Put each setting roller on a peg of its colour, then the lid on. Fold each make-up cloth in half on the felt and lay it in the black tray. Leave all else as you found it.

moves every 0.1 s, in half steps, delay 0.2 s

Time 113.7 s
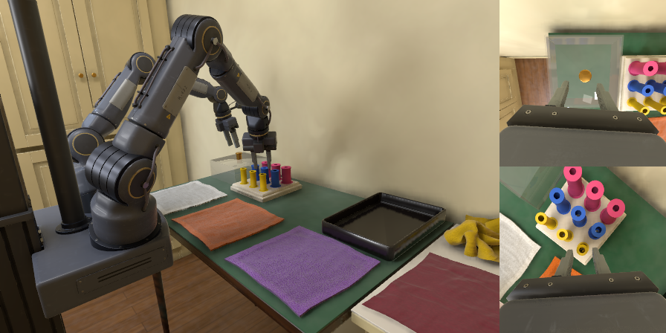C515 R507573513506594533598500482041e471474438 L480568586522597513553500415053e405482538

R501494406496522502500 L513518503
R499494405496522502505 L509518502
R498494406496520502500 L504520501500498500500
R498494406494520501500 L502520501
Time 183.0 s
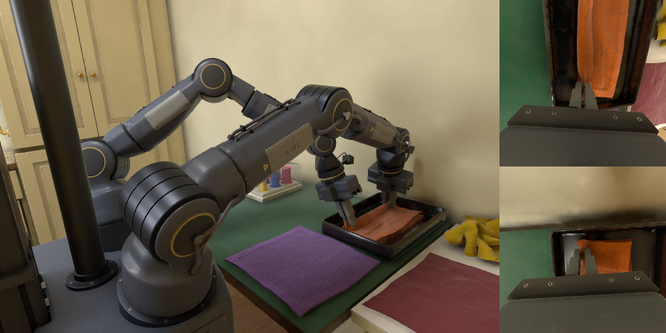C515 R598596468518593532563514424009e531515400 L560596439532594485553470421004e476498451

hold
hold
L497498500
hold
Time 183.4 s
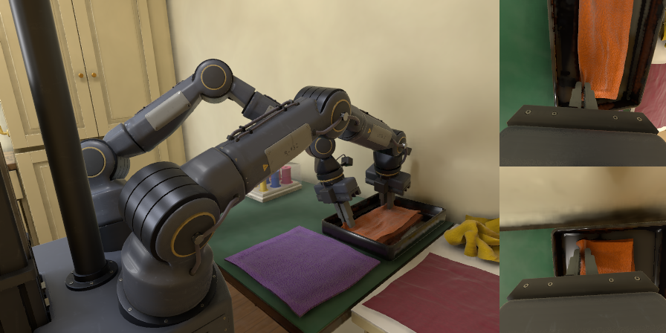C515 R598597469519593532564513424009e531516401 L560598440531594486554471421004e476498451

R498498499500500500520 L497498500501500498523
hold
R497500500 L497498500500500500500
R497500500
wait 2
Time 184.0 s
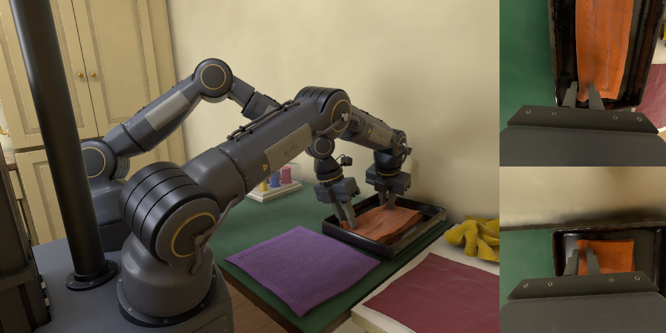C515 R598597469519593532564513424022e531516401 L560598440531594487554471421027e476498451

R498498499
R498492499 L497492500
R497482500 L497482500
R496472502 L497472500
R494466501 L494466501
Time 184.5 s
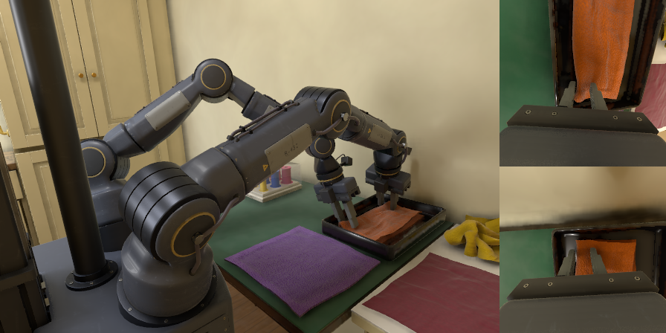C515 R598597469519593532564513424029e531516401 L560597440531594487554471421027e476498451

R490464503 L492464504
R486462504 L488462506
R478456511 L478458508
R472450513 L470448512
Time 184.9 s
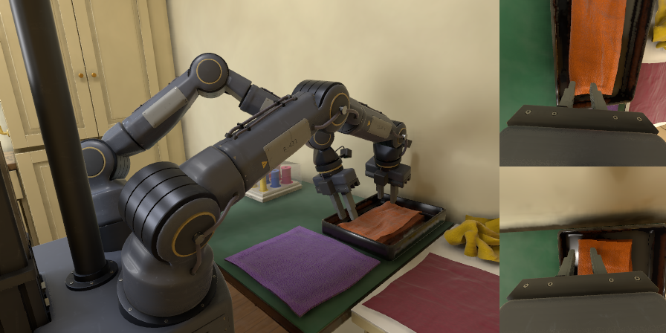C515 R597591469519593532563513424029e530512401 L559591440531594487554471421027e473494451

R458440518 L458442518
R448442517 L449442518
R435450520496500502500 L437452518500500503500
R425464520493500505500 L423464516502500507500
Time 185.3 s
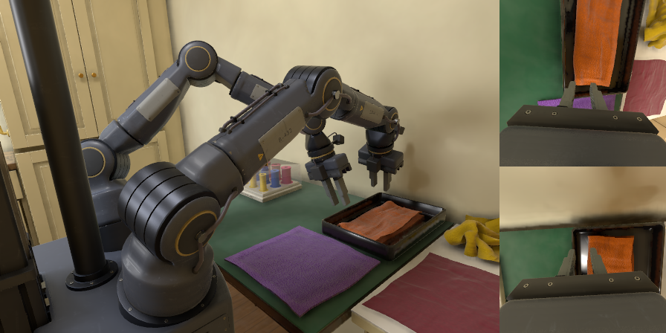C515 R592581472519593532564513424029e526505401 L553581443531594487554471421027e467486453

R412480517489502507500 L409480517506500512500
R399488517485502509500 L398488516506498515500
R394492518484500510500 L392494516506498515500
R393494519484500510500 L389494517506500515500
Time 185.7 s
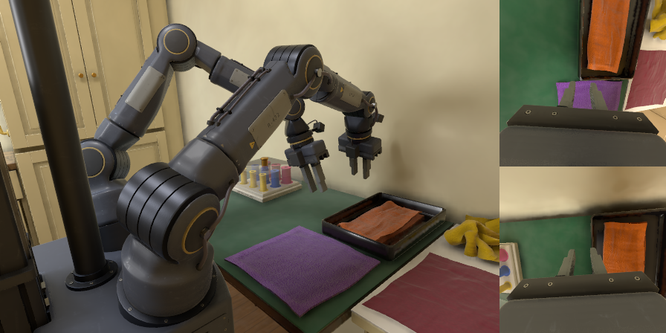C515 R577573476516595528563512423029e517495403 L538573447527596488555475420027e455476455

R394492518485502509500 L389494517506500515500
R391494518485502509500 L388494515506498515500
R394492518485500509500 L391494515506498515500
R392494516485500509500 L391494515506500515500
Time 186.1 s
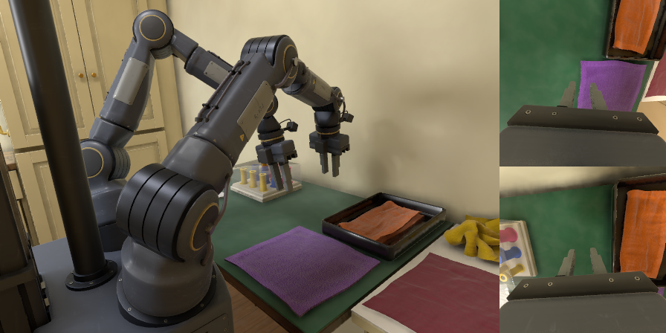C515 R554572480510598517561507421029e507491408 L515572450517598493558484420027e442468455

R397492517485500509500 L395494516506500515500
R406494515488502508500 L403494515507498513500
R420494513489502507500e463506521 L419494512506498512500
R437494508491500505500e468506518 L435496507504500508500
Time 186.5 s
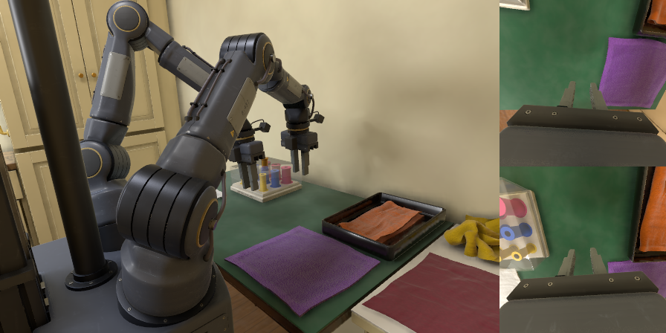C515 R532571484504600506561503420029e497490412 L493571454508600497559493420027e428463455

R458496505 L458498505502500507500
R476498501498500503500 L475498503
R487498500 L488498498
hold
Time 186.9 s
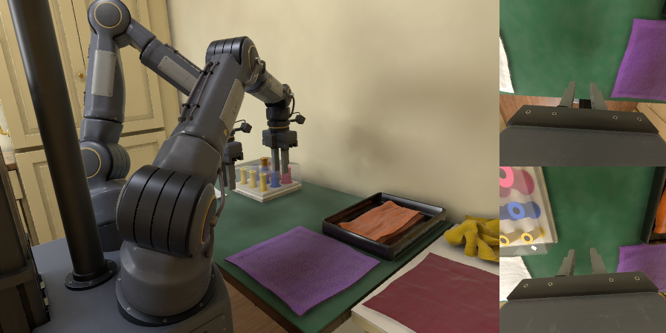C515 R519570486501600500560500420029e490490416 L479570456501600500560499420027e419460455

hold
hold
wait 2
R504500495 L502500497
hold
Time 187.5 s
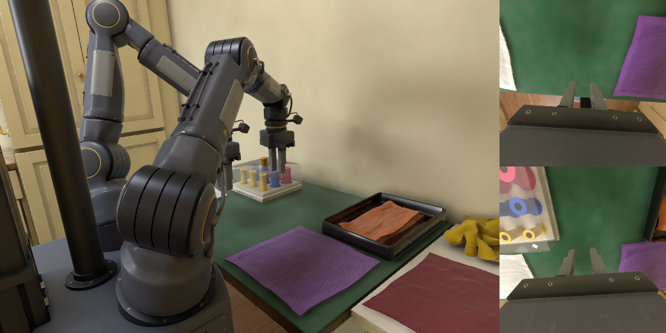C515 R517570486499600500560500420029e490490416 L477570456500600500560500420027e418460455

hold
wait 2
B499504500
B498511500
B497521500
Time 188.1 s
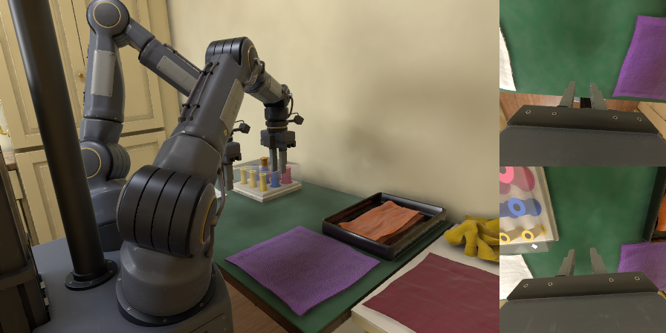C515 R518570486499600500560500420029e490490416 L478570456500600500560499420027e418460455

B496530500
B494539500
B493546499
B492553499
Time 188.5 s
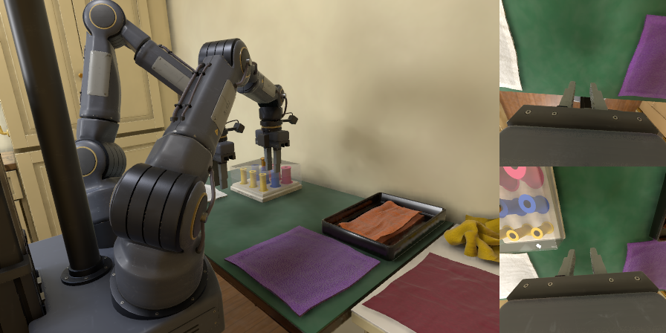C515 R512570491499600500560500420029e485490422 L472570461500600500560500420027e412460460

B491558500
B490563500
B489568500
B489569500
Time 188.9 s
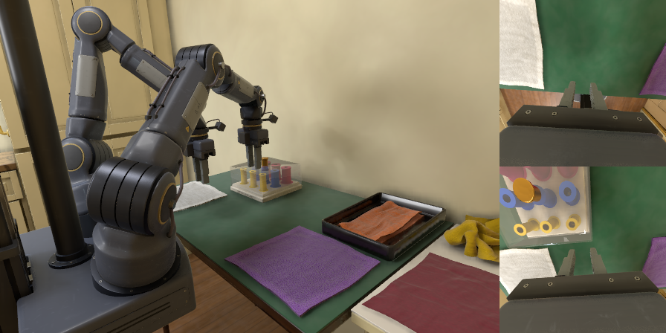C515 R497570506499600500560500420029e469490436 L457570476500600500560500420027e397460475

B489571500
L500498497 B490571499
B490571499
B490568500
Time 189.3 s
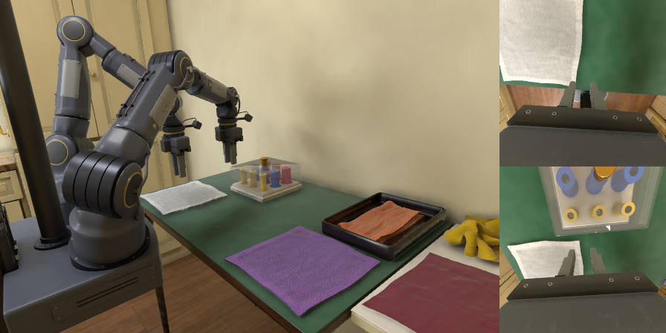C515 R476570527500600500560500420029e448490457 L435570497500600500560500420027e376460496

B489566500
B490561500
B492555499
B493548500
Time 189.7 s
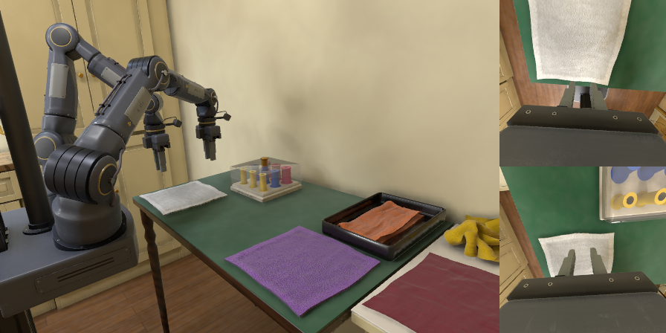C515 R455570547499600500560500420029e427490477 L415570517500600500560499420027e355460516

B494541500
B495532500
B496523500
B498514500
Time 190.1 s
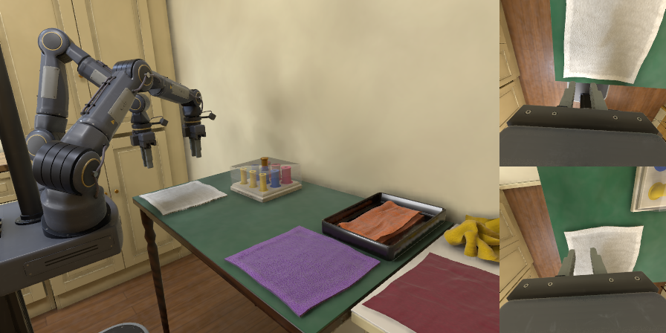C515 R440570562500600499560500420029e412490492 L400570532501600500560499420027e340460531

hold
hold
hold
hold
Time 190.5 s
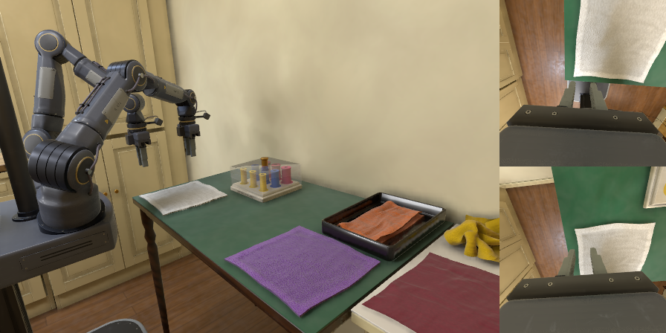C515 R435570567500600500560500420029e407490497 L395570537501600500560499420027e335460536

hold
hold
hold
R500504497 L498506499
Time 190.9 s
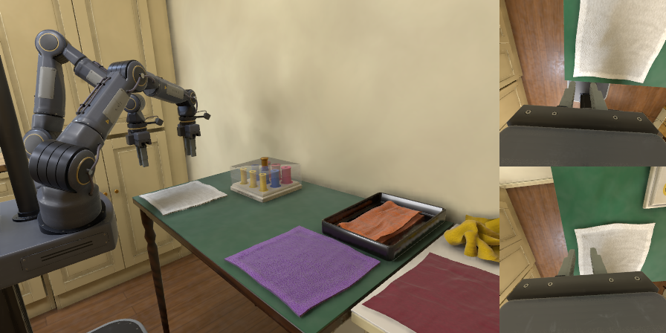C515 R435570567500600500560500420029e407490497 L395570536500600500560499420027e335460536

R498514499 L497514500
R496528499 L496528502
R496542499 L496540502
R494554501 L493554502
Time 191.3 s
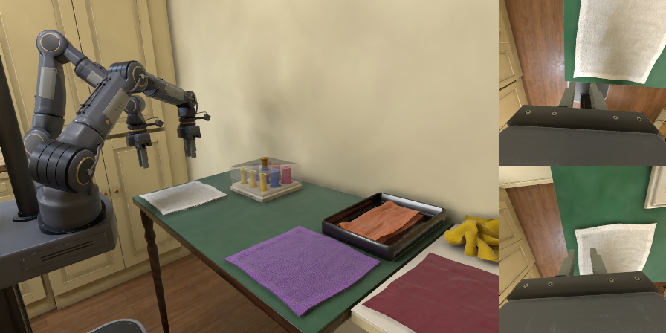C515 R435572567500600500560500420029e407491497 L395572537500600500560500420027e336461536

R494564501 L492562504
R494560501501498498500 L493558505
R497550500 L496552502
R496544499 L496546499
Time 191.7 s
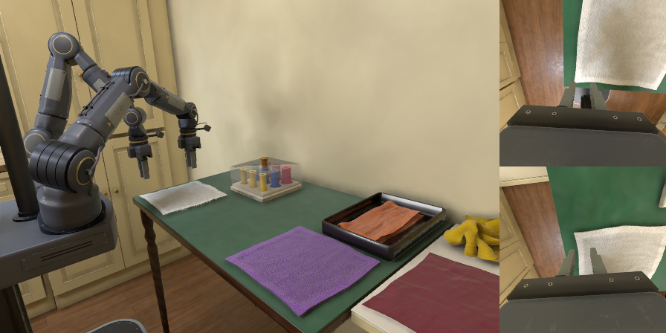C515 R434584567500600499560500420029e408495500 L393584538500600500560500420027e345463537

R497542498 L497542500
R498540499 L497540500
R500538500 L498538499
R498528499 L500528497
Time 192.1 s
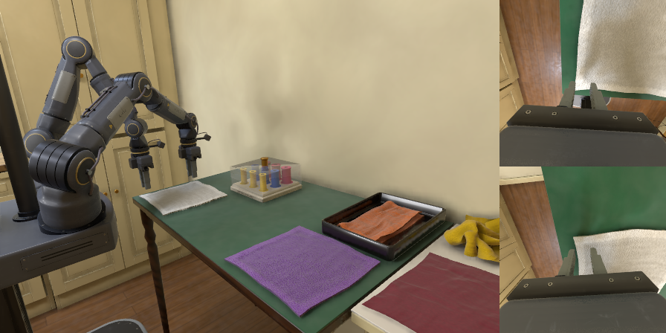C515 R434594567500600500560500420029e408499502 L393594538500600500560500420027e354466538

R500518497 L500518497
L498508499
hold
R498498499
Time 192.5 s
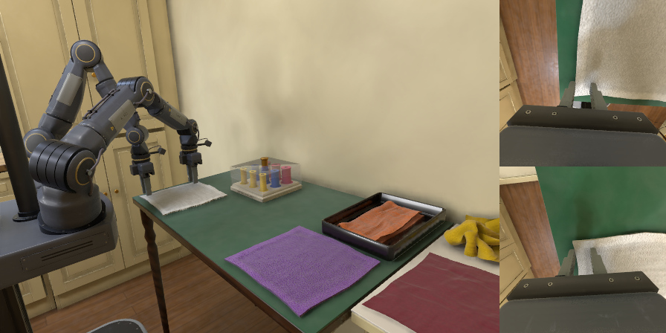C515 R434600567500600500560500420029e409502504 L393600538500600500560500420027e360469538

hold
L500500497
R498504499 L500504497
R498510499 L500508497
R500510497 L498508499
R500506497 L500506500
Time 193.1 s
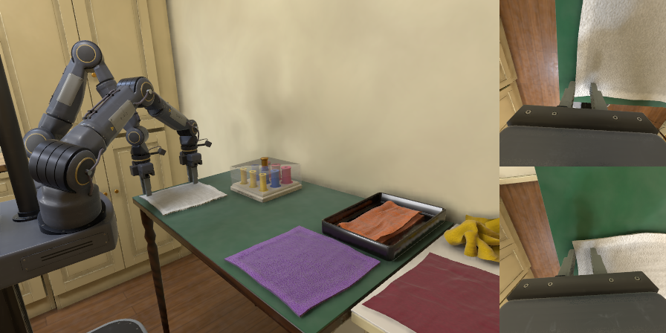C515 R434600567500600500560500420029e409502504 L393600538500600500560499420027e361470538

R500506497
L500504500
hold
R500504497500500500495 L500502500502500501496
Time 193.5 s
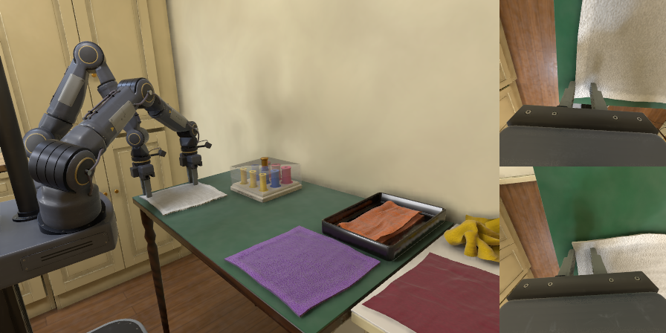C515 R434601567500600500560500420029e409503504 L393602538500600500560499420027e363471538

hold
hold
L500504500
L498504499500498500497
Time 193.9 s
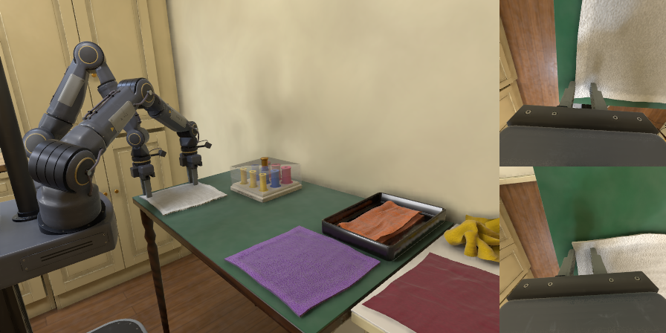C515 R434601567500600500560500420029e409503504 L393602538500600500560500420024e363471538

hold
R498504499500500500495 L498502499500500500497
hold
R498504499500500500495 L498504499502500501495
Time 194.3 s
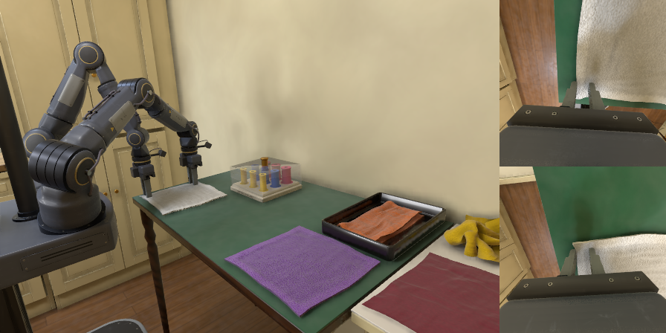C515 R434601567500600500560500420019e409503504 L393602538500600500560500420019e363471538

hold
R500504497502500501495 L498502499500500500495
hold
R498504499500500500496 L497504500500500500497
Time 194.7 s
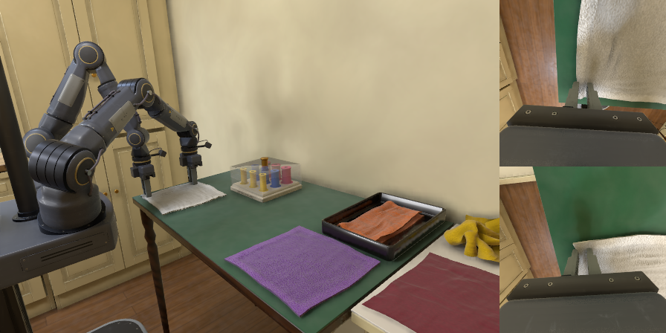C515 R434601567501600500560500420011e409503504 L393602538500600500560500420010e363471538

hold
R498506496500500500497 L497504500502500501497
hold
hold
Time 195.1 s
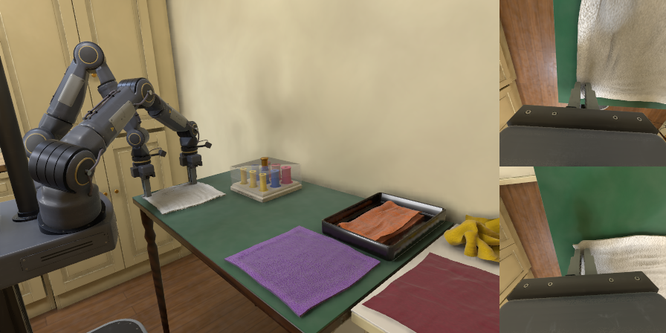C515 R434601568500600501560500420004e409503504 L393602538500600500560499420004e363471538

hold
L497502500500500500497
R498504496497500500504
L497504500
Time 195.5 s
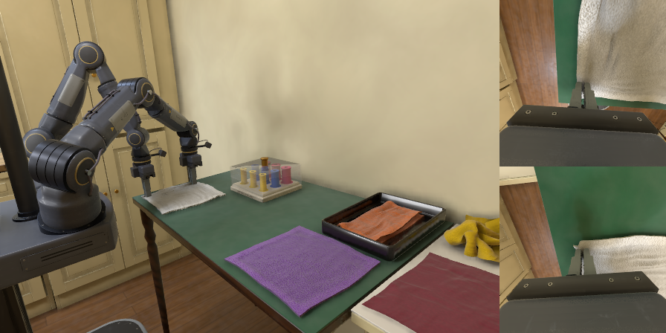C515 R434601568500600501560501420004e409503504 L393602538500600500560500420003e363471538

hold
hold
L496504499502500501504
hold
hold
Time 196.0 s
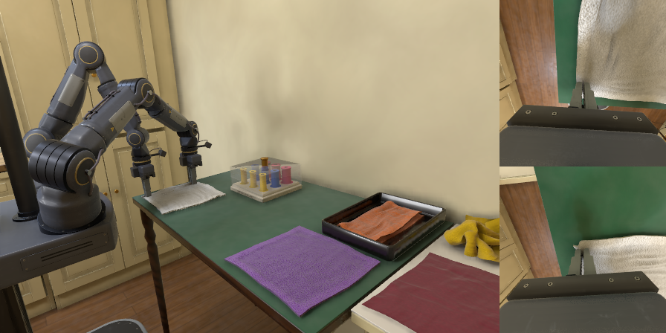C515 R434601568500600500561500420004e409503504 L393602538501600500560499420003e363471538

R499498494 L497498498
R501490493 L498490496
R505480491 L501480493
R506470489 L506470489
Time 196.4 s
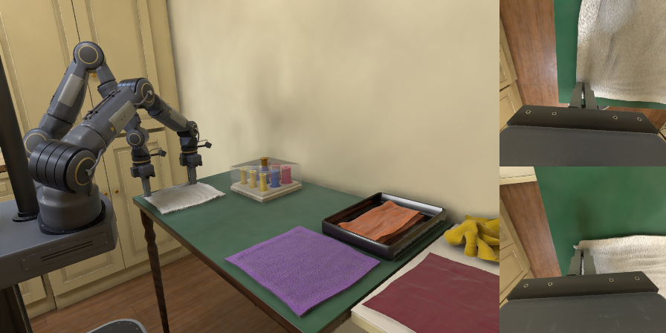C515 R434601567500600500560500420004e409503504 L393601538500600500560500420003e363470538

R510462485 L510464485
R511460480502502501500 L511462480
R514462476 L513462477500498503500
R516466474503500502500 L516464474
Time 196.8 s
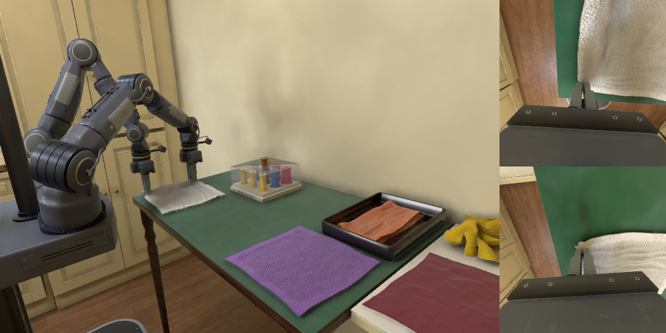C515 R435596566500600500560500420004e409499502 L394596537500600500560500420003e358468536

R517472475506500505500 L518472474506500505500
R518476474511500509500 L518476474511500509500
R521478471511500509500 L518478471513500510500
R522478469512500507500 L521480468511500509500
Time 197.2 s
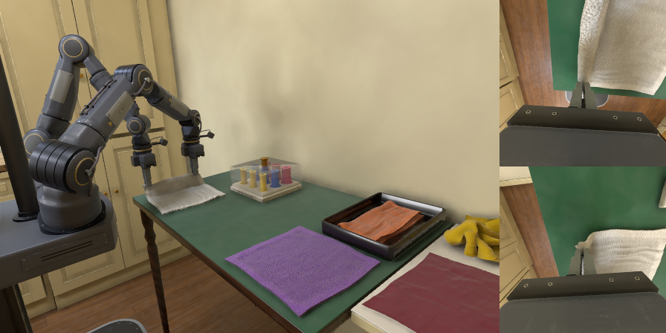C515 R438589561498600502560503420004e412492496 L398589532498600502561503420003e355465532

R522480469512500507500 L521480468509500507500
R523480467511500509500 L522482466511500509500
R523484467511500509500 L523486467511500509500
R522488466511500509500 L523492467511500509500
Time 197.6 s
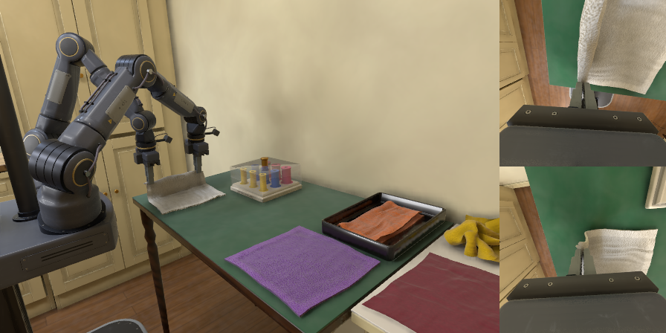C515 R443584554491599512559514421004e419485486 L403584525491599511560514421003e359465522

R523496467511500509500 L521496468511500509500
R522502469509500507500 L521502468509500507500
R522508469511502506500 L521508468509500507500
R521510471511502506500 L520512472509500507500
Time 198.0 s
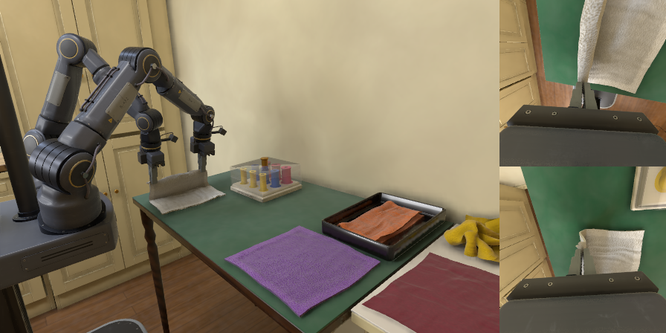C515 R448583548486597518559523422004e424483479 L407583519486597518559523423003e364467516

R520512472511500509500 L520514472511500506500
R518516471509500507500 L517516472511500506500
R518518471509500507500 L517516472509500507500
R517516475511500506500 L516516474509500507500
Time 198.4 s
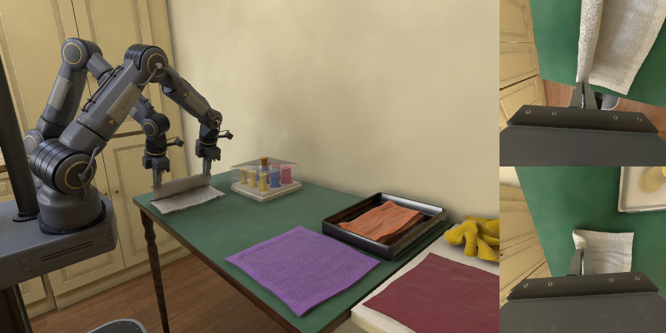C515 R453585542481595525557532424004e431483473 L412585513480595525558532425003e371472508

R515514478511500506500 L515514478509500507500
R512512482509500507500 L511514480509500507500
R510510485508500506500 L510514485506500505500
R510514485505500504500 L510516485503500502500
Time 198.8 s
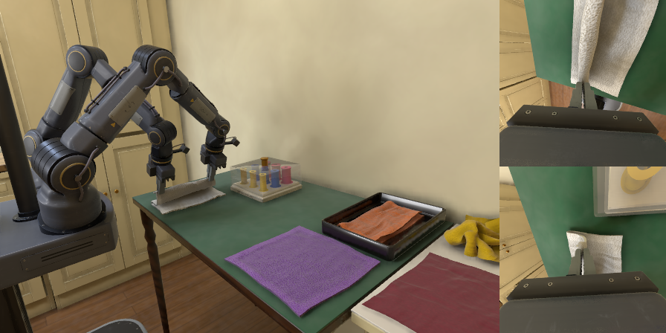C515 R457589536476592532555540426004e437485466 L416589508475592532555540427003e377478501

R508516486503500502500 L508516486503500502500
R508518486503500502500 L507518485
R508520486 L508520486503500502500
R507518488504500501500 L507518488
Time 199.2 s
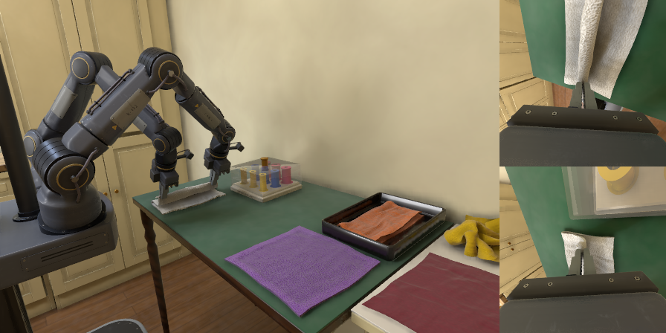C515 R459592533473590535553544428004e442488463 L418592505473590535554544429003e382483497

R505514491 L505514491502500501500
R502510494502500501532 L502510494502500501533
R498504499 L500504497
hold
